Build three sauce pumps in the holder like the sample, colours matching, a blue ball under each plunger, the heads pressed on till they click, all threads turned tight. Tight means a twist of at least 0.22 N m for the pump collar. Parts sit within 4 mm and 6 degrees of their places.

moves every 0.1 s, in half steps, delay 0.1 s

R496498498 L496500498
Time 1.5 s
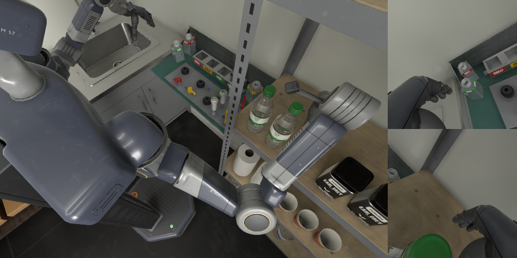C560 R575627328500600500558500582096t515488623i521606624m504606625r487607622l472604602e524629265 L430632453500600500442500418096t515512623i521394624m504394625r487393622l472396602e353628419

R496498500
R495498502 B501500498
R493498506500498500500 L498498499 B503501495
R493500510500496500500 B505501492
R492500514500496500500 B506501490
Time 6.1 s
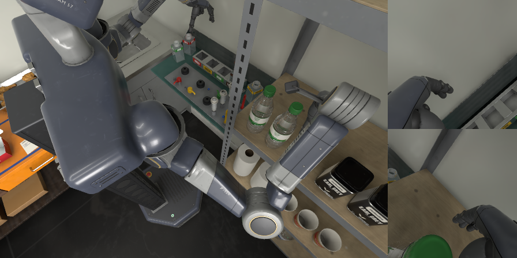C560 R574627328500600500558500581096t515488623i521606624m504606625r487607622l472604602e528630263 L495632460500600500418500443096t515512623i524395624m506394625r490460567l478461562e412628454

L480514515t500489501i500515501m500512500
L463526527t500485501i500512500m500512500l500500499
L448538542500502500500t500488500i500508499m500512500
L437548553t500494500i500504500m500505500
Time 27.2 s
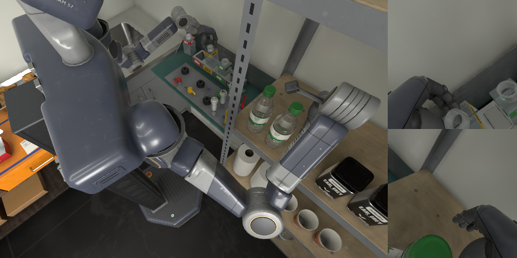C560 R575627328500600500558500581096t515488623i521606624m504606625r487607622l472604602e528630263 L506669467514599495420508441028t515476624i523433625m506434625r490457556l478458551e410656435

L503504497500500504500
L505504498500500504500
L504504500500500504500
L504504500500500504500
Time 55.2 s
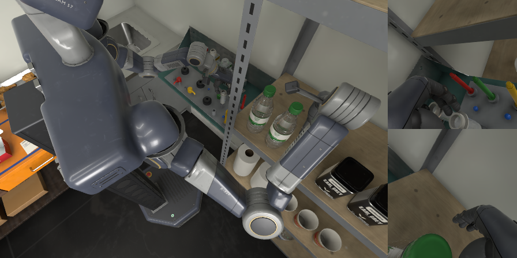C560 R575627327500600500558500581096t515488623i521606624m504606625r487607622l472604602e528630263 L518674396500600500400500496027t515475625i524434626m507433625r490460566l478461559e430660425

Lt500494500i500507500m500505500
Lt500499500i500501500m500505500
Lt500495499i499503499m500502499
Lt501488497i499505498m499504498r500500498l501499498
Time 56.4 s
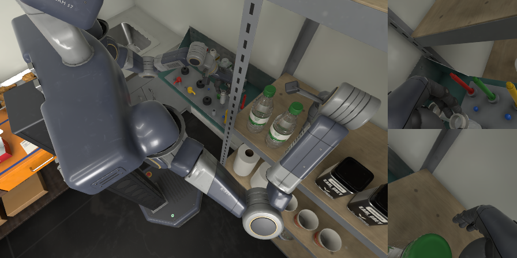C560 R575627327500600500558500581096t515488623i521606624m504606625r487607622l472604602e528630263 L518674396500600500400500496020t515472625i524439625m506435626r490460559l479459554e430660425

Lr500499497l500499498
hold
hold
L495486502t501485496i499508498m499510496r500499499l500499499
L497468503t501484496
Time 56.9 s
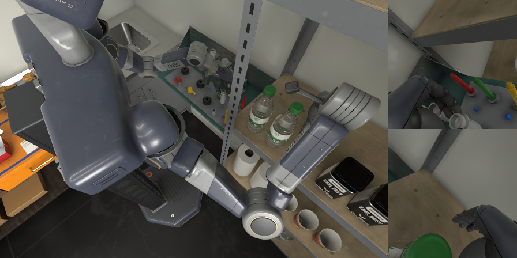C560 R575627327500600500558500581096t515488623i521606624m504606625r487607622l472604602e528630263 L518674397500600500400500496020t515472625i524439625m506435626r490459557l478459552e430660425

L497456501r499499499
L497448503t501484495r499499499
L499438522t501483495i498509497e526466529
L502432545t502483495e523458537
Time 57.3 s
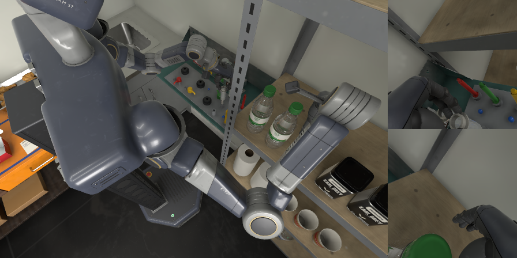C560 R575627327500600500558500581096t515488623i521606624m504606625r487607622l472604602e528630263 L518664397500600500400500496018t514471624i524439626m505438625r490458556l478458551e435654430

L505438570t502482495i498511496r500499500e510462535
L508448589e500466535
L508458600e493468534
L509464603498500499500e492468532
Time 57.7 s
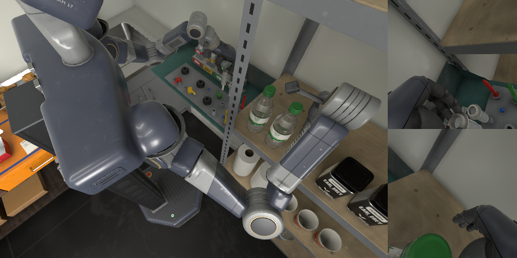C560 R575627327500600500558500581096t515488623i521606624m504606625r487607622l472604602e528630263 L520651414500600500400500496017t514471624i524439626m505438625r490457556l478458551e436646437

L509466603
L508466600
L507466595
L508472589
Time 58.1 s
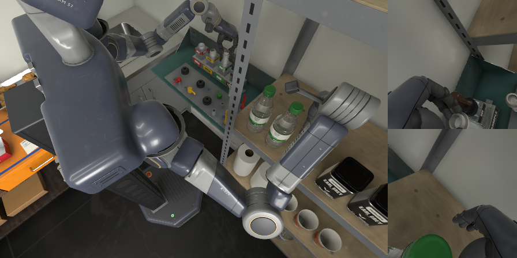C560 R575627328500600500558500581096t515488623i521606624m504606625r487607622l472604602e528630263 L523644436500600499400500496017t514471624i524439626m505438625r490457556l478458551e436638443

L504488568
L503504543
L500506520
hold
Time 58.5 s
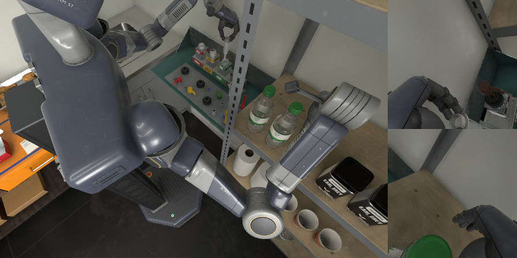C560 R575627328500600500558500581096t515488623i521606624m504606625r487607622l472604602e528630263 L525643449500600499400500496017t514471624i524439626m505438625r490457556l478458551e436636445

hold
hold
hold
hold
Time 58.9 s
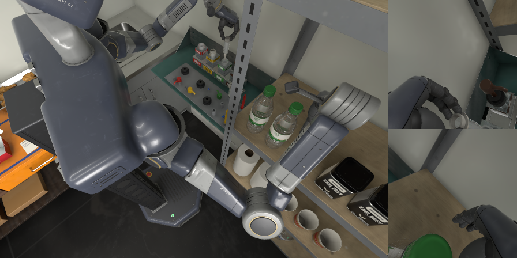C560 R575627328500600500558500581096t515488623i521606624m504606625r487607622l472604602e528630263 L525643449500600499400500496017t514471624i524439626m505438625r490457556l478458551e435636445

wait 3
L496508498501500498500i498512496m501507498
L495520496502500496500
L495532498504500495500
L495540498504500495500
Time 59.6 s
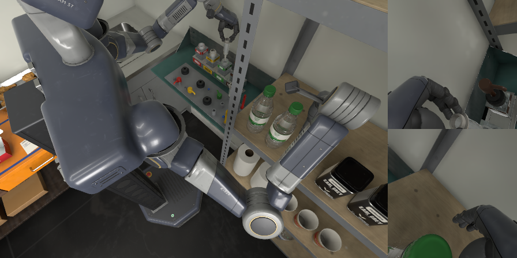C560 R575627328500600500558500581096t515488623i521606624m504606625r487607622l472604602e528630263 L524646449502600500400502496017t514471625i525439626m507438625r490457556l478458551e433640444

L495544498503500497500e481526489
L496542500e484522491
L497534501e491518491
L498526499e494512493
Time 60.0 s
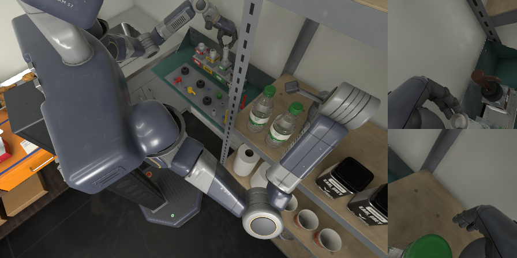C560 R574627328500600500558500581096t515488623i521606624m504606625r487607622l472604602e528630263 L524655449503600502400503496017t514471625i525439626m507438625r490457556l478458551e430645441

L498512499
hold
hold
Lt503482495i497512496
L497502501501500498500
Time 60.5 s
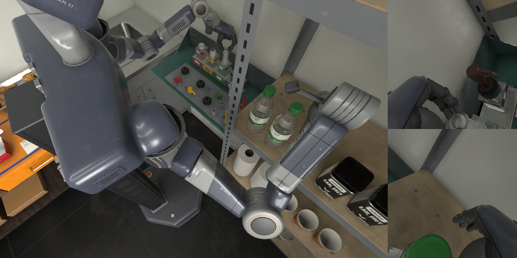C560 R575627328500600500558500581096t515488623i521606624m504606625r487607622l472604602e528630263 L524658449503600502400503496017t514471625i525439626m507438625r490457556l478458551e429646441

L497504501503500497500
L497506501
L496510500
L496512500
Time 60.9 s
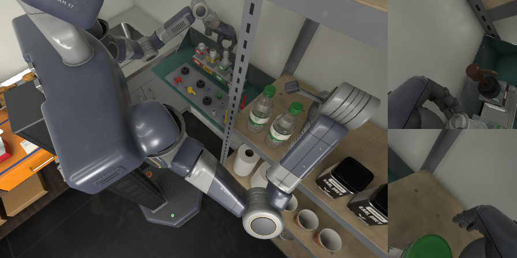C560 R574627328500600500558500581096t515488623i521606624m504606625r487607622l472604602e528630263 L524659449505600504400505496017t515471625i524439626m507439625r490457556l478458551e429647440

L498510499
L498510499
L498510499
L497510501
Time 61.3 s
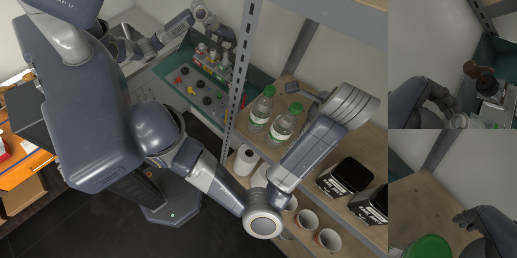C560 R575627328500600500558500581096t515488623i521606624m504606625r487607622l472604602e528630263 L524662449504600504400505496017t515471625i524439626m507439625r490457556l478458551e428648439

L496510500t502481494m499505498
L496510500
L496510498
L498510499
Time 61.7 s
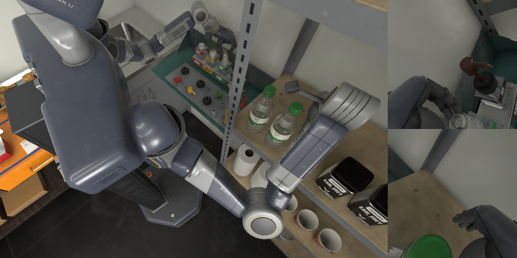C560 R574627328500600500558500581096t515488623i521606624m504606625r487607622l472604602e528630263 L524664449504600504400505496017t515471625i524439626m506438625r490457556l478458551e427649438

L498510499
L498510499
L498510499
L496510500
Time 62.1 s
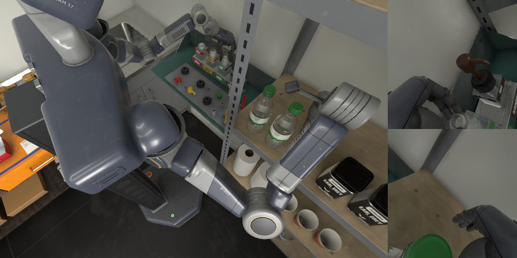C560 R575627328500600500558500581096t515488623i521606624m504606625r487607622l472604602e528630263 L524667449504600504400505496017t515471625i524439626m506438625r490457556l478458551e427650437

L496510500
L498510499
L498510499
L498510499
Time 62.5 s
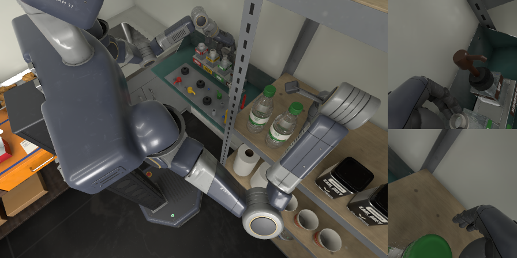C560 R574627328500600500558500581096t515488623i521606624m504606625r487607622l472604602e528630263 L524669449504600504400505496017t515471625i524439626m506438625r490457556l478458551e426652436

L497510501
L496510500
L496510498
hold
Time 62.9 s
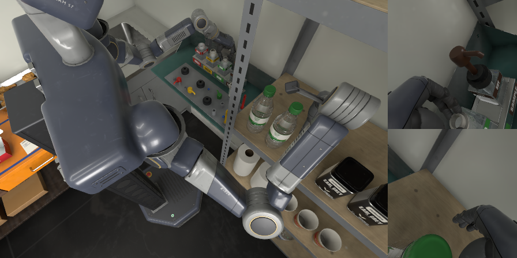C560 R575627328500600500558500581096t515488623i521606624m504606625r487607622l472604602e528630263 L524672449504600504400505496017t515471625i524439626m506438625r490457556l478458551e426653435

hold
Lt501486496i498510496m500504498
L497498501t500495499i499503499m500501500
Lt500501500i500499500m500499500
L497496501t500502500i500498500m500498500
L498482499t500503500i500497500m500497500
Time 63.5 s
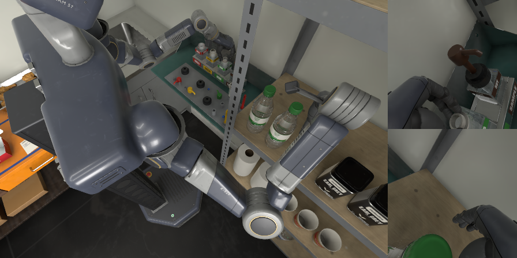C560 R575627328500600500558500581096t515488623i521606624m504606625r487607622l472604602e528630263 L524672449504600504400504496020t515472625i524437626m506437625r490457556l478458551e426653436

L499462497t500504500i500496500m500496500
L498434490497496501500t500511500i500487500m500488500r500502503l500502503
L499414478497492501500t500512500i500485500m500486500r500503504l500501503e527460528
L504414451499492502500t500509500r500501505l500501504
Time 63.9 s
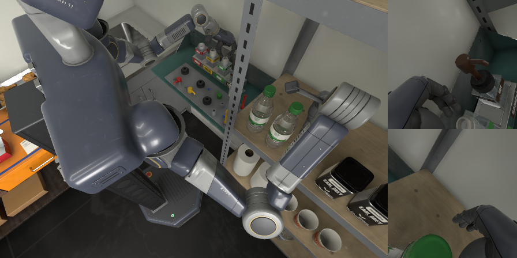C560 R574627328500600500558500581096t515488623i521606624m504606625r487607622l472604602e528630263 L524661448504600503400504494036t515480625i524429626m506429625r490458558l478459553e429647439

L509430423498492504500r500500503l501503504
L510454404497490503500r500500502l501502504
L511480398497490501500r500500502
L510514399499490502500i500501500r500500502l501500502
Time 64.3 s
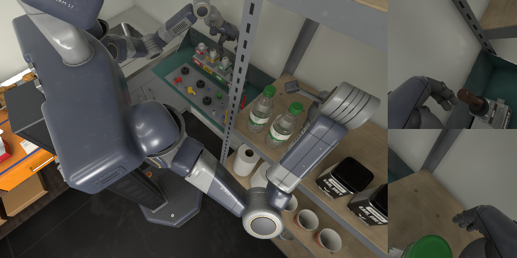C560 R575627328500600500558500581096t515488623i521606624m504606625r487607622l472604602e528630263 L527649430502600502401502487050t515486625i524420626m506421625r490459562l478461557e438643438

L509544407497490503500r500500502
L508566425497492503500r500500502l500500501e506530468
L504576443497492501500r500500502e494532469
L502564461
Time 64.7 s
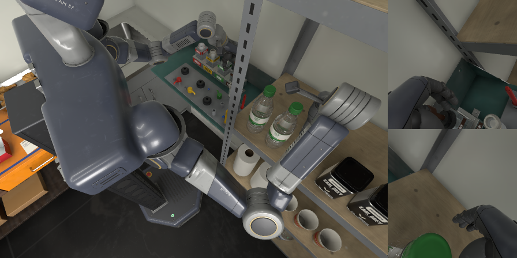C560 R575627327500600500558500581096t515488623i521606624m504606625r487607622l472604602e528630263 L529659411500600500402500480050t515486625i524421626m506421625r490459564l479461559e441650431

L500542476
L499520488500500500500
hold
hold
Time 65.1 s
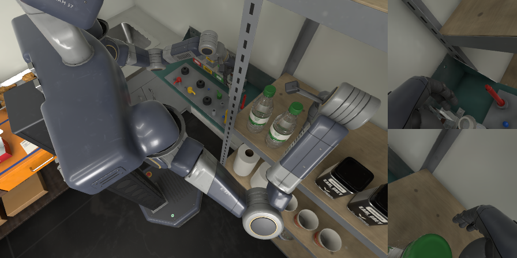C560 R575627327500600500558500581096t515488623i521606624m504606625r487607622l472604602e528630263 L530667407500600500402500478050t515486625i524421626m506421625r490459565l478461559e440653429

hold
hold
hold
L497498503
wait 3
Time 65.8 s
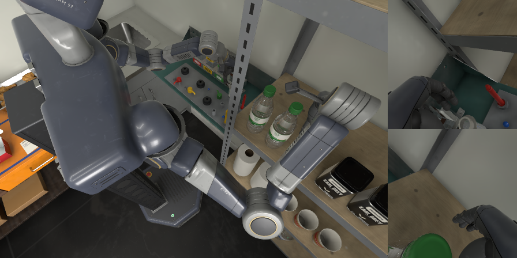C560 R575627327500600500558500581096t515488623i521606624m504606625r487607622l472604602e528630263 L530667407500600500402500478050t515486625i524421626m506421625r490459565l478461559e439652429

L496512500t500495500i500506500m500505500
L496524500
L496530498t500495500i500506500m500505500
L496528498t500495500i500507500m500505500
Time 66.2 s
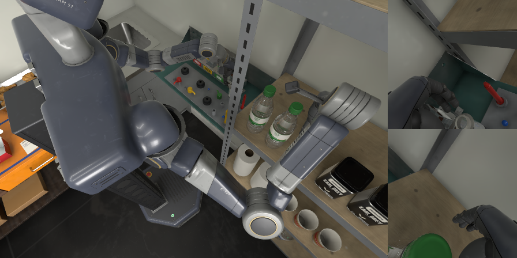C560 R575627327500600500558500581096t515488623i521606624m504606625r487607622l472604602e528630263 L530672407500600500402500478041t515482625i524427626m506426625r490459565l478461559e438655427

L496518500t500495500i500507500m500505500
Lt500495500i500507500m500505500
Lt500495500i500508500m500505500
Lt500495500i500507500m500505500
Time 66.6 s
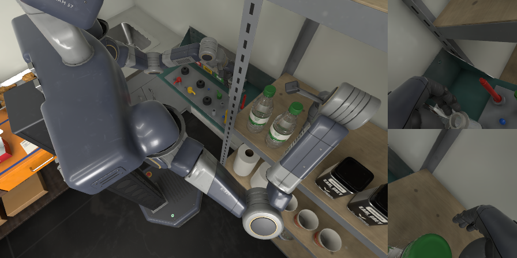C560 R575627327500600500558500581096t515488623i521606624m504606625r487607622l472604602e528630263 L529674407500600500402500478028t515476625i524435626m506432625r490459565l478461559e437656427

Lt500494500i500508500m500505500
Lt500499499i500502499m500505500
Lm500505500
Lm500505500
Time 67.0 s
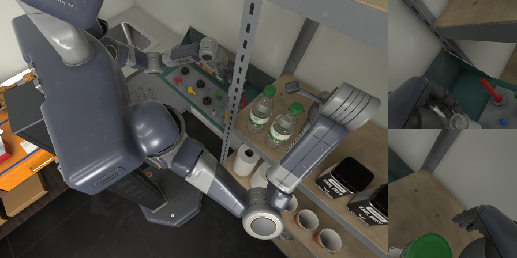C560 R575627327500600500558500581096t515488623i521606624m504606625r487607622l472604602e528630263 L529674407500600500402500478022t515475625i524439626m506437626r490459565l478461559e437656427

Lt501494499i499505499m500501499
Lt501487498i499507499m500503498r500500498l501499498
Li499507499m500504498r500500497
Lt501487497i498508497m500506497l501499497
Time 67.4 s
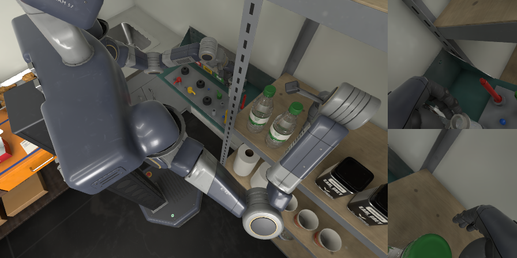C560 R575627327500600500558500581096t515488623i521606624m504606625r487607622l472604602e528630263 L529674407500600500402500478020t515474625i524440626m506437626r490459564l479461558e437656427

L497498501t501486497i498509497m500507497r500500497
L497486501r500500497l501500498
L496470500l500500498
L496458498t502486496r500500497l500500498
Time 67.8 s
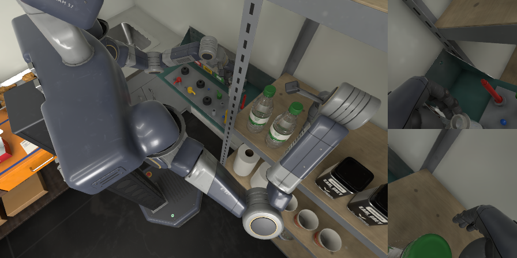C560 R575627327500600500558500581096t515488623i521606624m504606625r487607622l472604602e528630263 L529671407500600500402500478020t514474625i524440626m506437625r490459561l479460555e438655427

L495450502
L491438516r500499497l500499498e520468524
L484432530
L474434554499500502500t503486497i498510497m500503499r500499498l500499498
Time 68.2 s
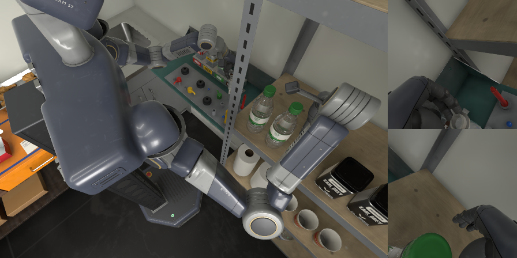C560 R575627327500600500558500581096t515488623i521606624m504606625r487607622l472604602e528630263 L528658410500600500402500478018t514473624i524440626m506440624r490459558l478459553e441649432

L463444573r500499498
L456458588i498511496m500502499l500499499
L454468591t503486497r499499499l500499499
L455474594e458488529
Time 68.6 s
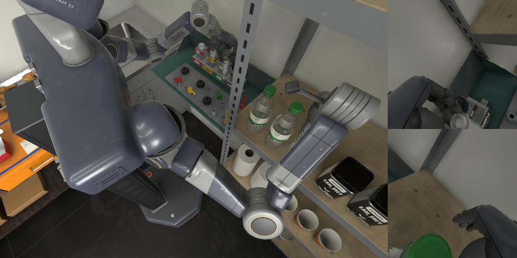C560 R575627328500600500558500581096t515488623i521606624m504606625r487607622l472604602e528630263 L520649428499600499402499478018t514473624i525440626m506440624r490458556l478458551e435646438

L455478594e458486529
L455480594499500502500t504485496m500503499
L455480594
L456478592
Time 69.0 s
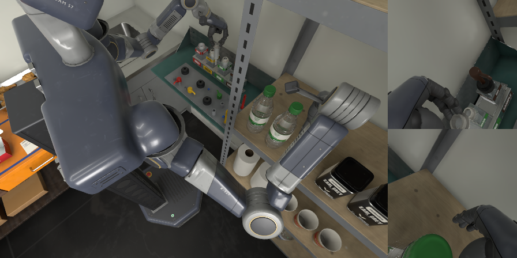C560 R575627328500600500558500581096t515488623i521606624m504606625r487607622l472604602e528630263 L510644449499600499402499479018t514473624i525440626m506440624r489457556l478458551e427643444

L454480591
L454480593
L454480591t504485496i497512496e474470523
L456486588500500500500t504483495m500504499
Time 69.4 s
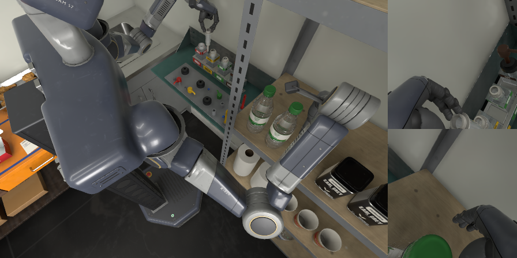C560 R574627328500600500558500581096t515488623i521606624m504606625r487607622l472604602e528630263 L501640469499600499402498479018t514473624i525440626m506440624r489457556l478458551e420638448

L459498580t504482495i497513495
L472512558
L483518532500500500500
L492514512
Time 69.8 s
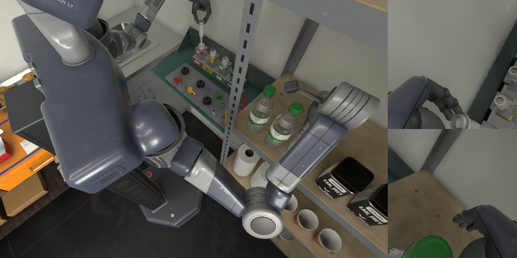C560 R574627328500600500558500581096t515488623i521606624m504606625r487607622l472604602e528630263 L495642483498600498402498479018t515472624i524440626m506440625r489457556l478458551e417637450

Lt504488497i498511497m500501500
hold
hold
Li497511496
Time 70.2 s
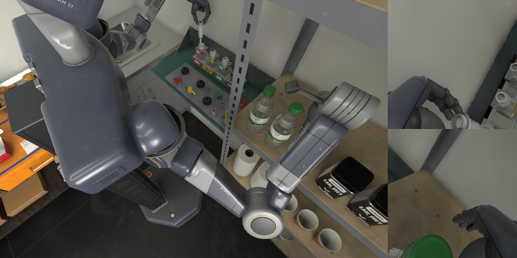C560 R574627328500600500558500581096t515488623i521606624m504606625r487607622l472604602e528630263 L495642483498600498402498479018t516472624i525440626m506439625r489457556l478458551e417637450

hold
L499500497
L500500496
hold
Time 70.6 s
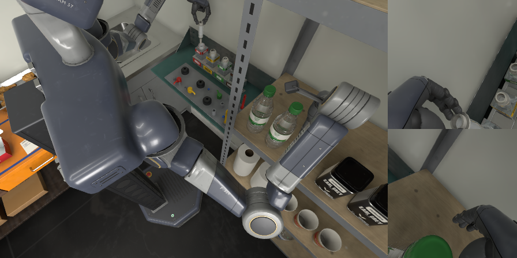C560 R574627328500600500558500581096t515488623i521606624m504606625r487607622l472604602e528630263 L495643483498600498402498479018t516473624i524439626m506439625r489457556l478458551e417637449

hold
hold
L495508498501500498500
L493520497503500497500
L495532498507500494500
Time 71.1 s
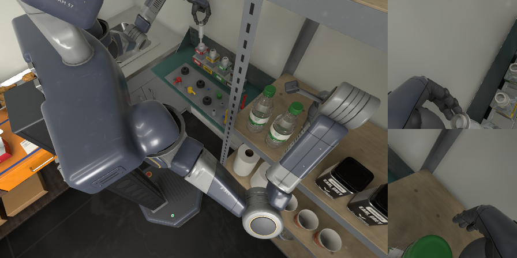C560 R574627328500600500558500581096t515488623i521606624m504606625r487607622l472604602e528630263 L495644483499600499402499479018t516473624i524439626m506439625r489457556l478458551e416639448

L494540499508500493500
L494542499
L496542498
L498534499503500499500t502488497
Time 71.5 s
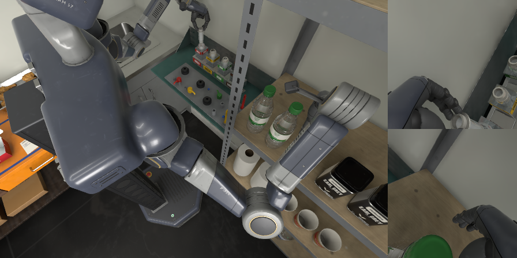C560 R574627328500600500558500581096t515488623i521606624m504606625r487607622l472604602e528630263 L494653483503600503402503479018t516473624i524439626m506439625r489457556l478458551e413646444

L498526499
L499512497
L498502499
hold
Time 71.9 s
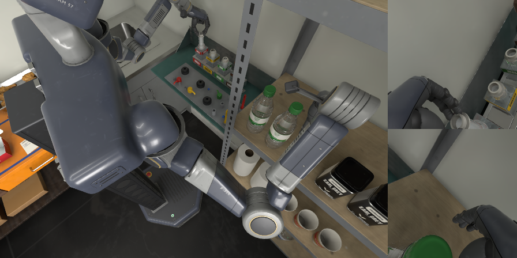C560 R574627328500600500558500581096t515488623i521606624m504606625r487607622l472604602e528630263 L494658483503600504402504479018t515472624i524440626m506439625r489457556l478458551e412649442

hold
L498500499
L498502499
L496506498499500497500
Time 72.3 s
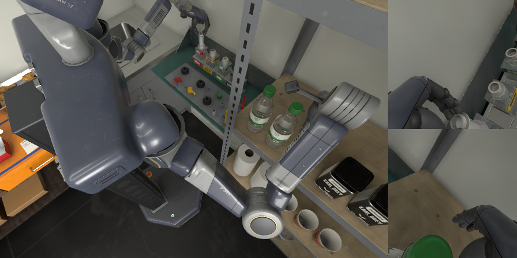C560 R574627328500600500558500581096t515488623i521606624m504606625r487607622l472604602e528630263 L494658483503600504402504479018t515473624i524440626m506439625r489457556l478458551e412649442

L496508498
L498510499
L498510499
L498510499
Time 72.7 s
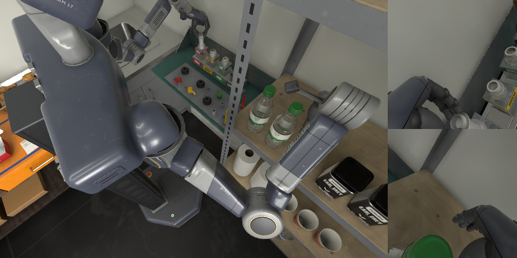C560 R574627328500600500558500581096t515488623i521606624m504606625r487607622l472604602e528630263 L494660483504600503402505479018t515473624i524440626m506439625r489457556l478458551e412650441

L498510499
L498510499
L496510498e496500500
L496510498
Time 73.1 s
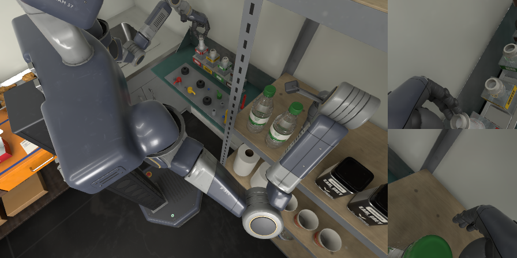C560 R574627328500600500558500581096t515488623i521606624m504606625r487607622l472604602e528630263 L494663483504600503402505479018t515473624i524440626m506439625r489457556l478458551e411651440

L498510499
L498510499
L498510499
L498510499
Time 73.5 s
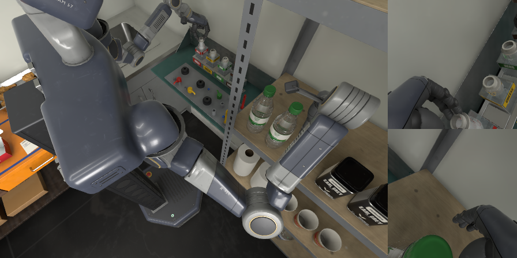C560 R574627328500600500558500581096t515488623i521606624m504606625r487607622l472604602e528630263 L494665483504600503402505479018t515473624i524440626m506439625r489457556l478458551e411652439

L498510499
L496510498
L496510498
L498510499
